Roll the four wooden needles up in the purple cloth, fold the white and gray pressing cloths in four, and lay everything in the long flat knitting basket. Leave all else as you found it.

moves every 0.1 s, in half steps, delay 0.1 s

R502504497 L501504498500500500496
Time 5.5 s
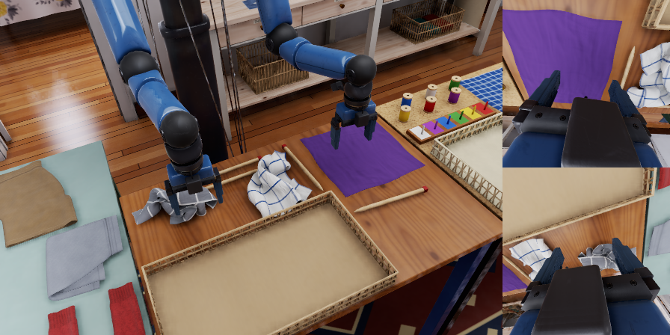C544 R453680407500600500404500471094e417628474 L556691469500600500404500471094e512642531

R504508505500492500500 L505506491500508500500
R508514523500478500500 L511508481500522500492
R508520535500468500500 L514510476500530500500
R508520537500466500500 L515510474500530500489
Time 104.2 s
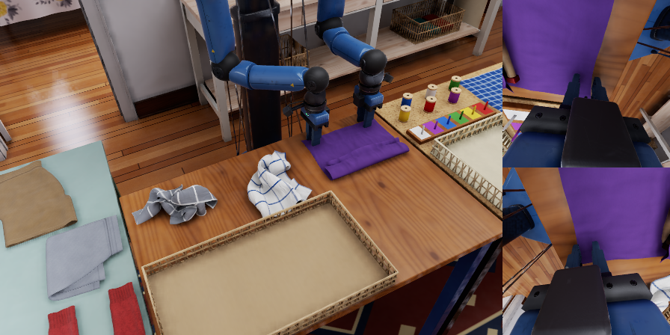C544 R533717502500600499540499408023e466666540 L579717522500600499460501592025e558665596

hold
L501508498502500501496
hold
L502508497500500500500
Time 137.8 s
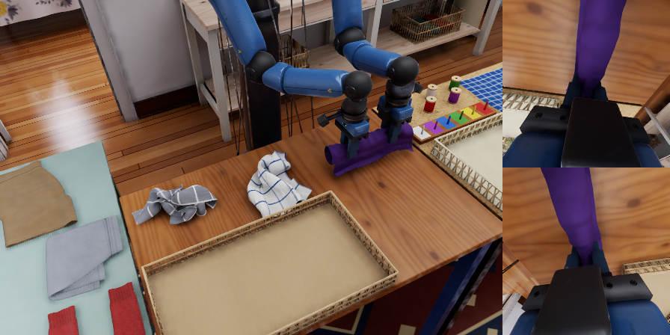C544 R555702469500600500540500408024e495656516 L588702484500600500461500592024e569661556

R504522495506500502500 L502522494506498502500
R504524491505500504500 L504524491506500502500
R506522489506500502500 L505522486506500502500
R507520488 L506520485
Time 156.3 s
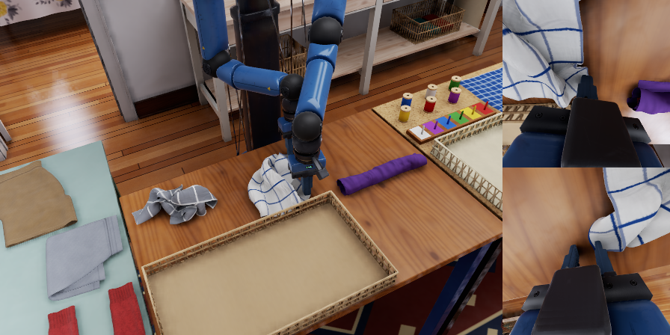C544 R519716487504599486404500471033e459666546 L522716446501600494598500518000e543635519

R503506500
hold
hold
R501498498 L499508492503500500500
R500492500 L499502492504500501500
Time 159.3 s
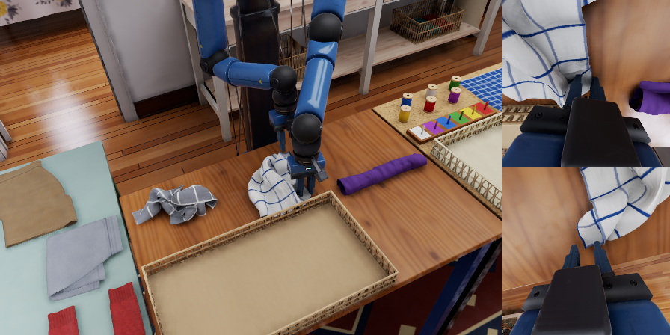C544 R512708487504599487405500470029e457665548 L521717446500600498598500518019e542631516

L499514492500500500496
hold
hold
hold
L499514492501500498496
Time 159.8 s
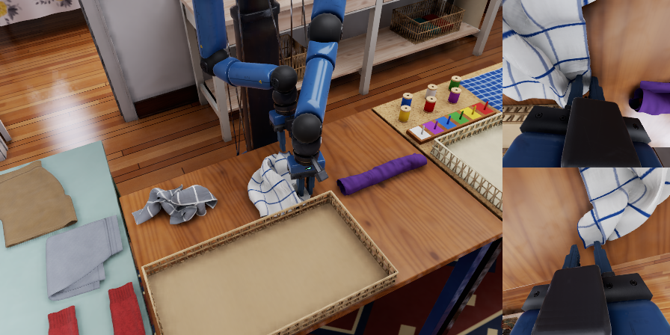C544 R512708486504599487405500470029e457665548 L521717446500600497598500518016e542631516

hold
hold
hold
L500514490500500500496
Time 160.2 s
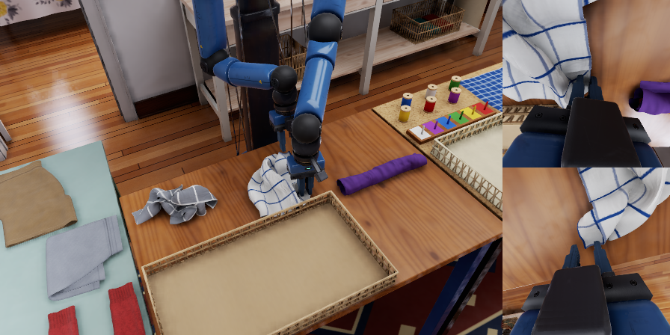C544 R512708486504599487405500470029e457665548 L521717446501600498598500518012e542631516

hold
hold
hold
L499514492500502500497
hold
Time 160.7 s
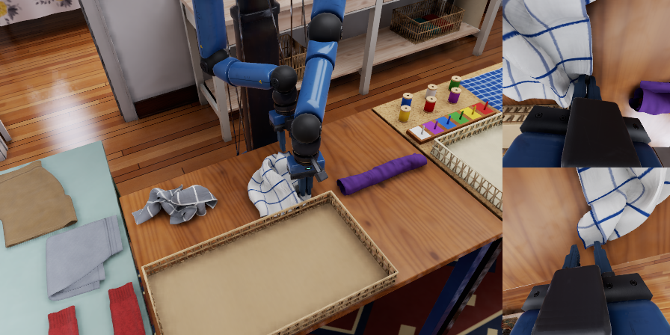C544 R512708487504599487405500470029e457665548 L521717446501600497598500517002e542631516

L499514492502500501505
hold
hold
hold
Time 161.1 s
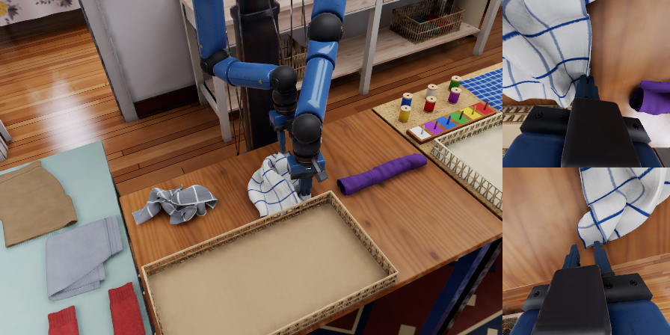C544 R512708486504599487405500470029e457665548 L521717446500600498598500517002e542630516

L500514493501500498495
hold
L499514492500500500500
hold
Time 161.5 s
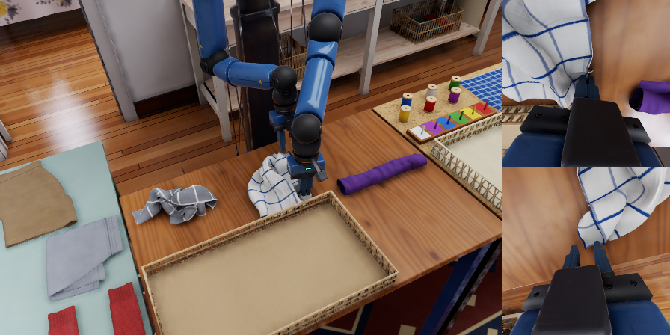C544 R512708486504599487405500470029e457665548 L521717446500600498598500518001e542631516

hold
hold
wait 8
R494504488506492502500
R487506478512484504497
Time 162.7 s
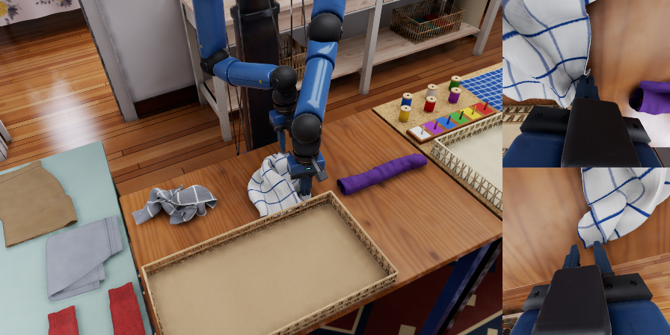C544 R512708486504599487405500469029e458666547 L521717446500600497598500518001e542631516

R487508478514482505500
R492510484512484507500
R496512492506490505500
R500514497
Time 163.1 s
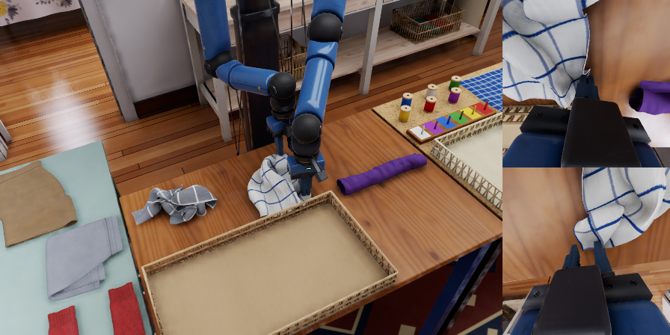C544 R509709483501600497409500458026e461666543 L521717446500600498598500518001e542631516

R501518498
R502520497
R502522497
R502520497
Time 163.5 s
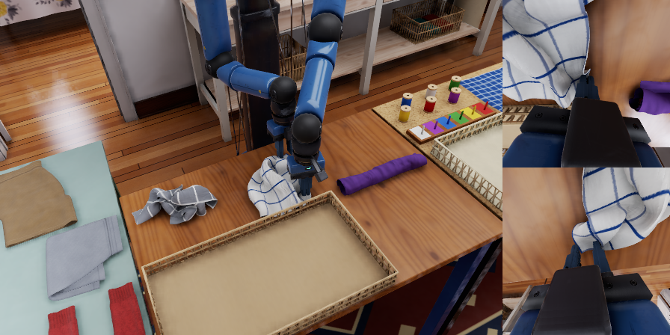C544 R509713483501600497410500457026e461666544 L521717446500600497598500518001e542631516

R501520498
R501518498
R504518498
R504518498
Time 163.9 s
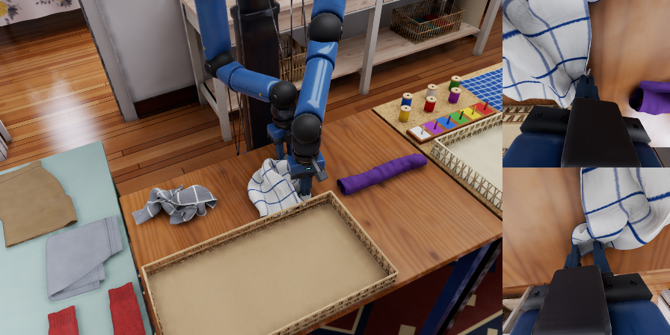C544 R510716483501600497410500457027e461666544 L521717446500600497598500518001e542631516

hold
R501512498
hold
hold
R501512498503500500496
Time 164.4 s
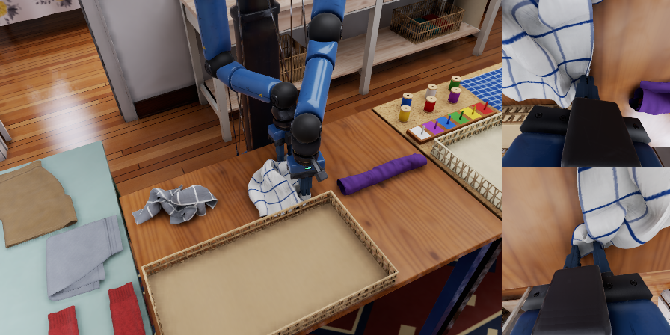C544 R510716483501600496410499457027e461666544 L521717446500600497598500518001e542631516

hold
hold
hold
R503512500501500498495
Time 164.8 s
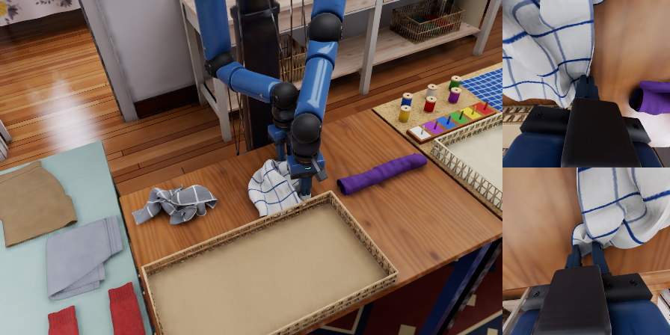C544 R510716483500600496410499457023e461666544 L521717446500600497598500518001e542631516

hold
R503512500
hold
R503512500503500500496
hold
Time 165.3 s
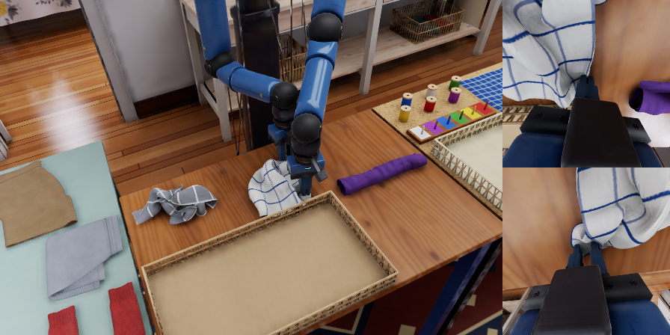C544 R510716483500600496410499457016e461666544 L521717446500600497598500518001e542631516

hold
hold
R503512500501500498495
hold
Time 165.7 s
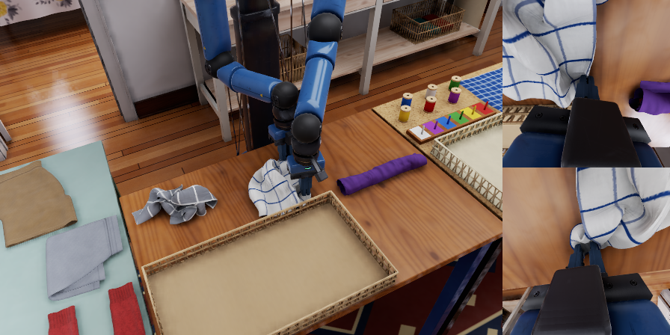C544 R510716483500600496410499457012e461666544 L521717446500600497598500518001e542631516

hold
hold
R503512500503500500497
R503512500503500500497
hold
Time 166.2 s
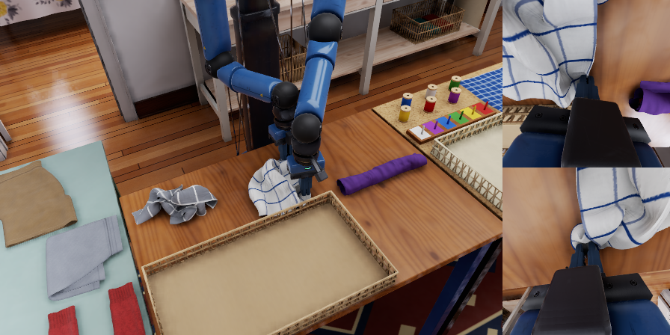C544 R510716483500600497410499457011e461666544 L521717446500600497598500518001e542631516

R501512498501500498500
R503512500501500498495
hold
hold
hold
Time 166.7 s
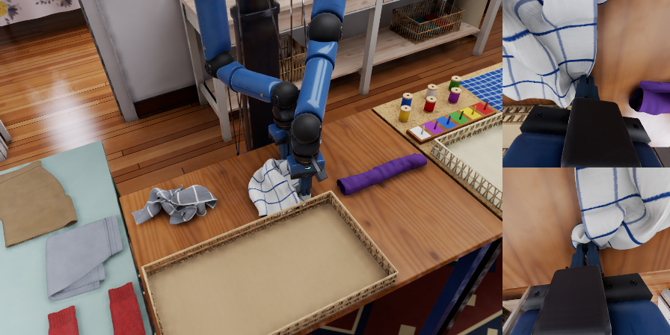C544 R510716483501600496410499457009e461666544 L521717446500600497598500518001e542631516

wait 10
R501510498 L500510490
R501498498e485484516 L500500490e499510522
R501482498e485466516 L500482490e499490519
R502466497e486456515 L498464489e499482522
R501452498500500500495e486456515 L497456490e500488527
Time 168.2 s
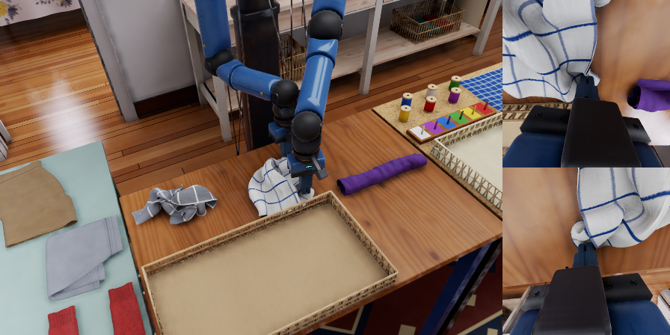C544 R510713483501600497410499457003e461660544 L522712446500600498598500518001e542625516

R501452498e486458515 L499458492e500490527
R501462498e486458515 L499466492e499484522
R502466497e486458515 L499470492e497482520
R502464497e485458516 L498468489e499484522
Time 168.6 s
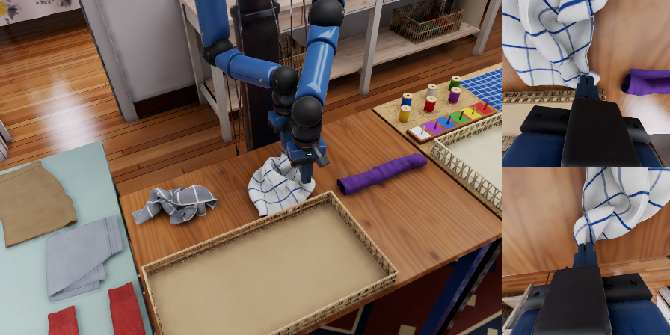C544 R510702483501600497410499457002e461651544 L521702446501600498598500518001e542617517

R501464498e485460516 L498470489e499484522
R501468498e485460516 L500472490e497484520
R501476498e485458516 L499480492e497478518
R500490497e485472516 L497494490e495490516
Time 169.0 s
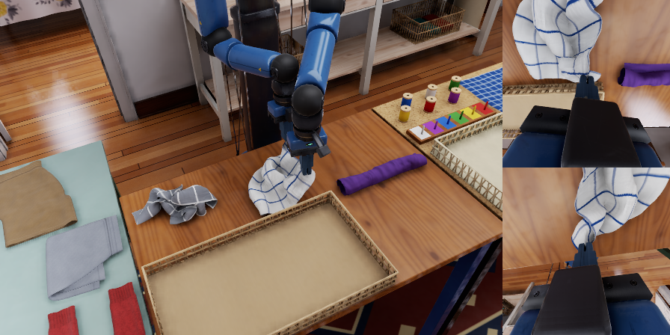C544 R511693483501600497410500457002e461642544 L522693446501600498598500518001e542607516

hold
hold
R502502497
hold
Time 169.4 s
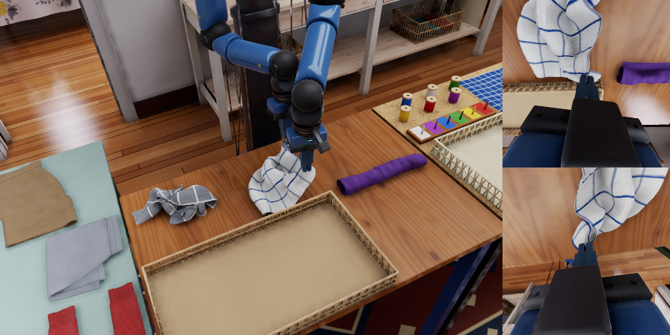C544 R510693483501600497410500457002e461641544 L521692446501600498598500518001e542605516

L500508490
R495492496497490500500 L508496493498494499500
R486478492493476500500 L518482499496486499500
R483472490492470501500 L524474505493482500500
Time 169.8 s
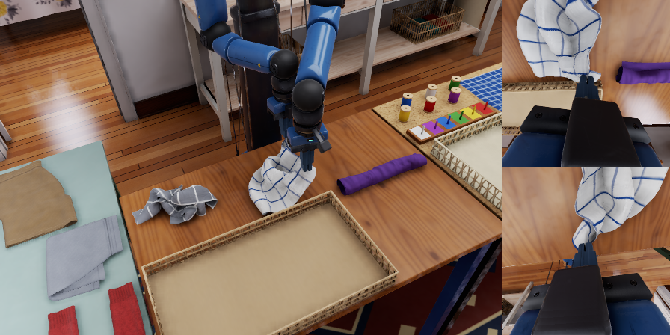C544 R509691483501600495412499452002e460641545 L523691446501600496598500521001e544611520

R483472490490468503500 L524472508493482500500
R484472491490468503500 L524472508493482500500
R486472489490468503500 L524474508493482500500
R487474488489468502500 L522476507494482498500
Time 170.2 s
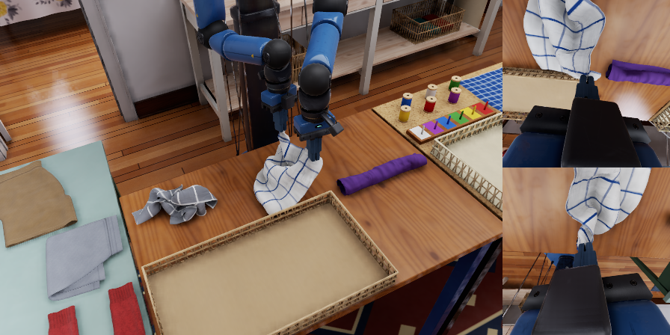C544 R505683481502599488429493430002e458640548 L529682449502599490593502536001e548621530

R486474489489468502500 L521476505494482498500
R487474490490470503500 L521476508493482500500
R490476490490470503500 L520478510493482500500
R490476490490468503500 L520478510493482500500
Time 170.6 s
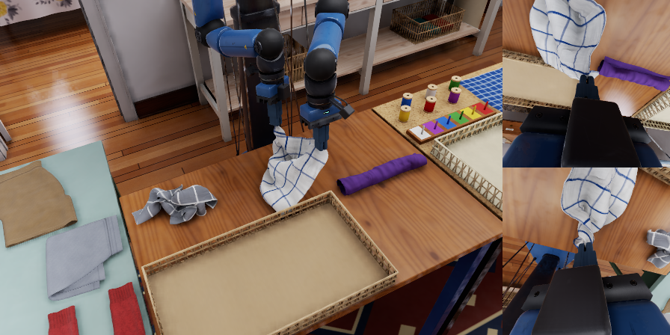C544 R502677479504598481445487418002e456640551 L533677452504599485588503547001e550625535

R492476491490468503500 L520478510493482500500
R493478492492468501500 L518478509493482500500
R493478492492468501500 L518480509494482498500
R496480492489470502500 L518482509494482498500
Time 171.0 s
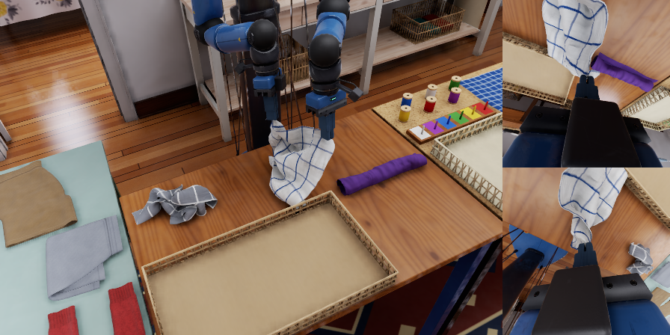C544 R500670478509596475470479407002e455640553 L537670455508598480580506560001e551628540

R499480494489470502500 L517480510493482500500
R499480494491470506500 L516480512492484501500
R499482492491472508500 L516482512492486501500
R501482488491472508500 L516484512492486501500
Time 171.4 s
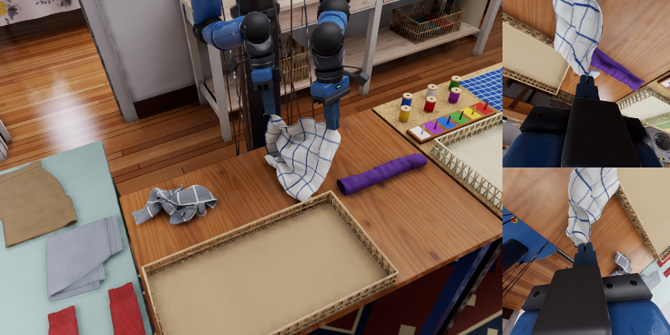C544 R499666477512595471490472405002e455640554 L541665458510596475573510568001e553631545

R502482487491472508500 L514484511490484503500
R504482485490472510500 L513484512492484504500
R503482482490472510500 L513482512493486502500
R504484481490474510500 L514484515492486501500
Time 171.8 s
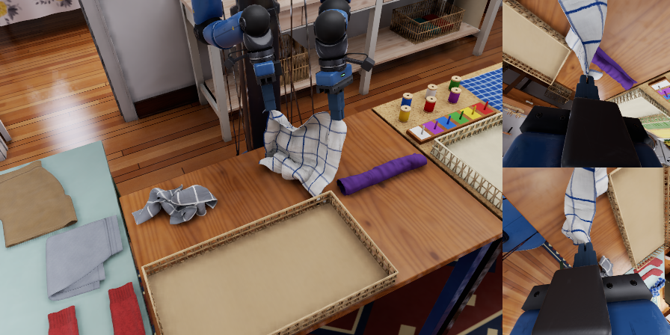C544 R500661474512593466513465407002e456640553 L544661461511595470564516575001e554633550

R505484479490474507500 L513484517492486501500
R505484479490472507500 L511484516490486503500
R505484476490472510500 L511484516490486503500
R506484475490472510500 L511486518492486501500
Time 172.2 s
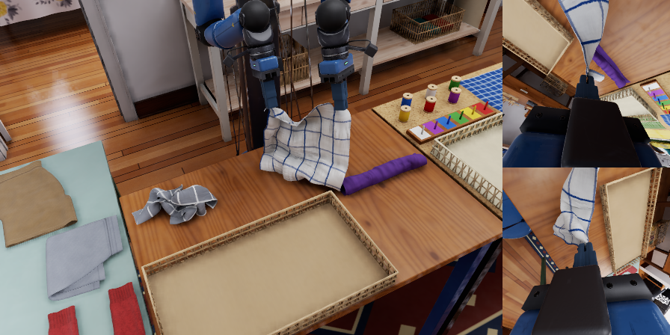C544 R501656470514591461537459416002e458640550 L547656466513592464554524580001e555636556

R507486473490474510500 L511486518492486501500
R509486472490474510500 L509488519492486504500
R509486472491472508500 L509488519492486504500
R509488472491472508500 L510488520492484501500
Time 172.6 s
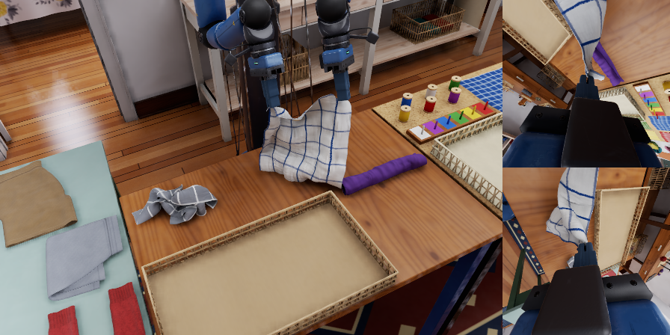C544 R502652465515589458554457427002e460641546 L548652470515590460546530584001e556637561

R510488470488472509500 L509488522492484501500
R511488471488472509500 L509490522492486504500
R511490471491474508500 L507490520492486504500
R507494478494484505500 L505494514494490501500
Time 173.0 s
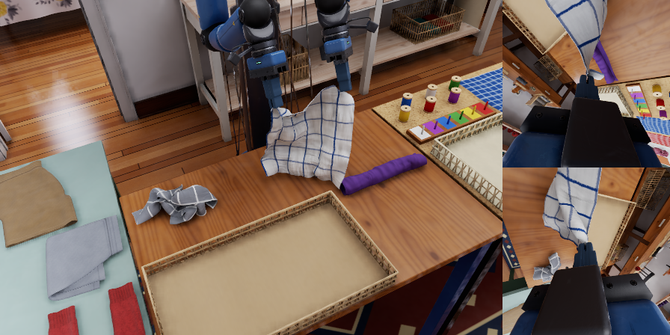C544 R504649459519587455571456444002e463641541 L550649476518588455536536586001e557639567

R503500490498494503500
hold
hold
hold
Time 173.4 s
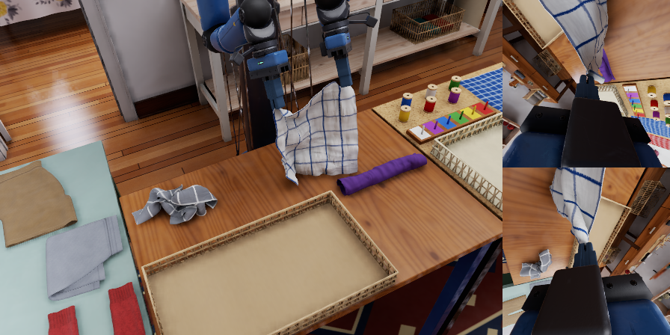C544 R504648457519587454574457449002e463641541 L551648477519587454533538586001e557639567

hold
hold
hold
hold
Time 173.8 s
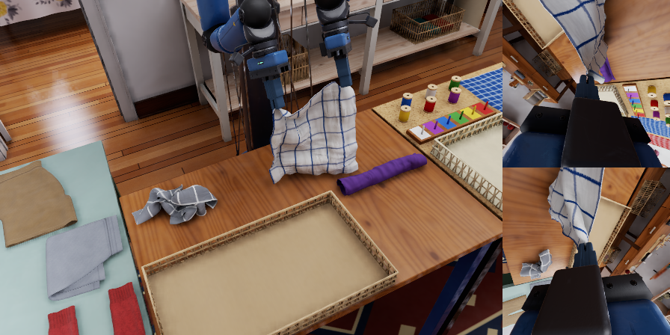C544 R504648457519587454574457449002e463641541 L550648477519587454533538586001e557639567

hold
hold
hold
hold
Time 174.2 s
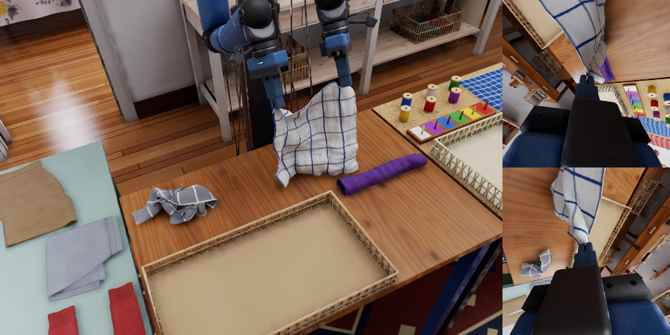C544 R504648457519587454574457449002e463641541 L550648477519587454533538586001e557639567

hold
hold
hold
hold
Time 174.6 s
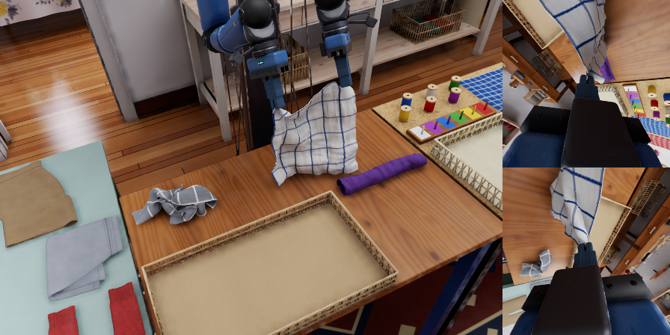C544 R504648457519587454574457449002e463641541 L550648477519587454533538586001e557639567

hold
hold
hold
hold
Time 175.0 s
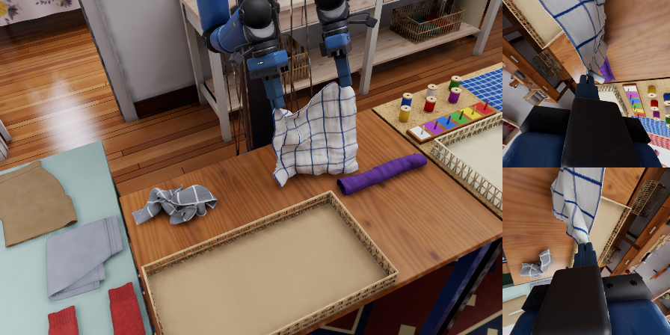C544 R504648457519587454574457449002e463641541 L550648477519587454533538586001e557639567

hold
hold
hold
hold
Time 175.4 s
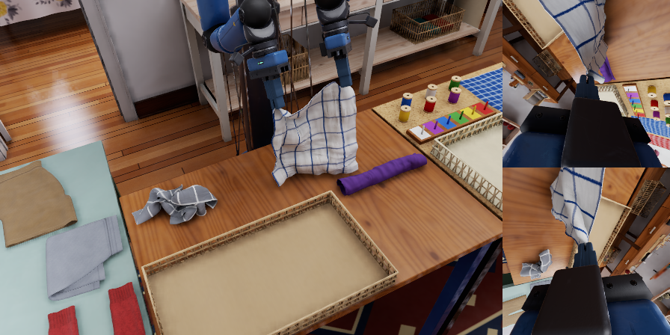C544 R504648457519587454574457449002e463641541 L550648477519587454533538586001e557639567

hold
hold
R501502498
R501492498e491490518 L501494496e500492513
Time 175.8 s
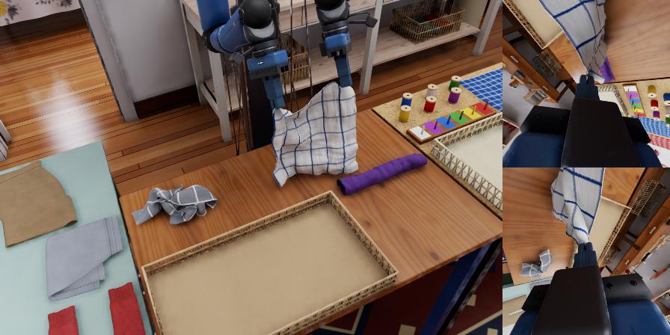C544 R504648457519587454574457449002e463641541 L550648477519587454533538586001e557639567

R502478497e491474518 L501478496e500478513
R501470496e490464520 L501468498e499466514
R500472497e489466522 L501470498e501468516
R501484498e489478522 L501484498e501480516
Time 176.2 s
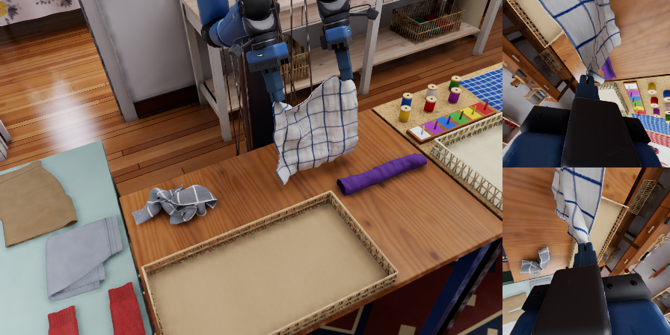C544 R504641457519587454574457449002e463634541 L551641477519587454533538586001e557632567

hold
hold
L501502496
hold
